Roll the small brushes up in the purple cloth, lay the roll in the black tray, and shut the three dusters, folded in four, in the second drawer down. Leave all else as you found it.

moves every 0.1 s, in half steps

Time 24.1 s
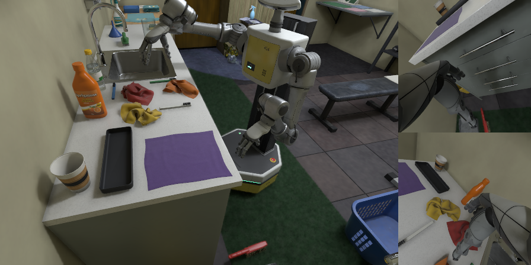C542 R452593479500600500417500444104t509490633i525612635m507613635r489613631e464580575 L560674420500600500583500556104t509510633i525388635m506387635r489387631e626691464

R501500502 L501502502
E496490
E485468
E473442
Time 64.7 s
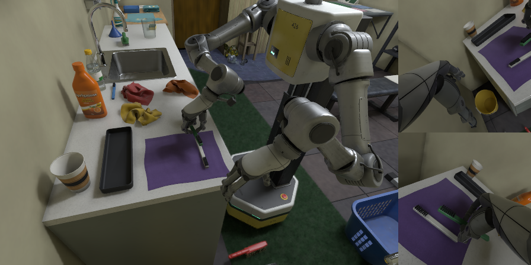C542 R496631395500600501406500467002t518538622i519565623m507548569r489546562e499586490 L532618329500600500597500526104t509510633i525388635m506387635r489387631e623623348

R522538441500516502500t498504498
R518544450500512502500t498505498
R513544466498508502500t498505498e529502457
R508538481t498504499e511484474
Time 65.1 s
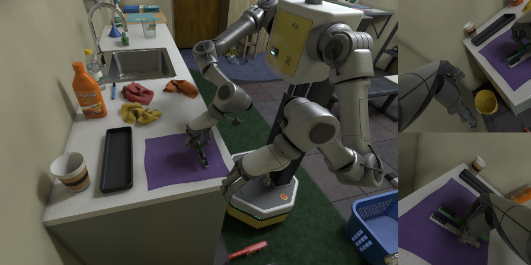C542 R500640383500600501403500477002t518538622i519565623m507548569r489546562e507588477 L532618329500600500597500526104t509510633i525388635m506387635r489387631e623623348

R503520493t498504499e501482486
R500506500t498504499
Rt498505498
Rt498505498
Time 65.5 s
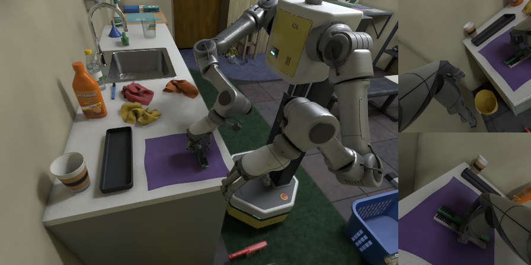C542 R500642382499600500403499477002t518538622i519565623m507548569r489546562e507586476 L532618329500600500597500526104t509510633i525388635m506387635r489387631e623623348

Rt498505498
Rt498504499
Rt498504499
R503502505t498504499
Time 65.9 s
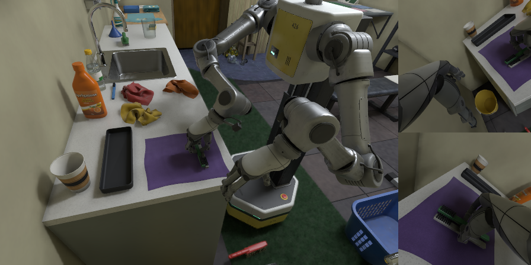C542 R500642382499600500403499477002t518538622i519565623m507548569r489546562e507586476 L532618329500600500597500526104t509510633i525388635m506387635r489387631e623623348

Rt498505498
Rt498505498
Rt498505498
Rt498504499
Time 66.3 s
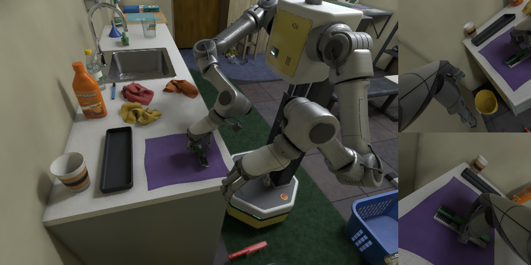C542 R500643382499600500403499477002t518538622i519565623m507548569r489546562e507586476 L532618329500600500597500526104t509510633i525388635m506387635r489387631e623623348

R500500502t498504499
R498502502500500498500t498504499e499488494
R498502502t498504498e497482493
R498502502t498505498e497484493
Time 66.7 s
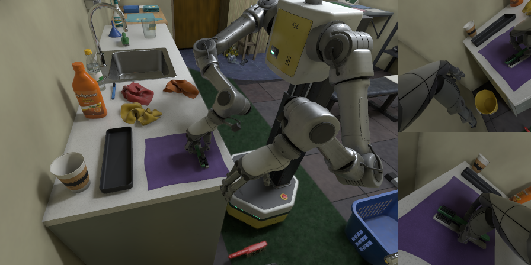C542 R499643382500600500403500477002t518538622i519565623m507548569r489546562e507584476 L532618329500600500597500526104t509510633i525388635m506387635r489387631e623623348

Rt498505499e499492496
R502500502t498504499
Rt498504499
Rt498504498
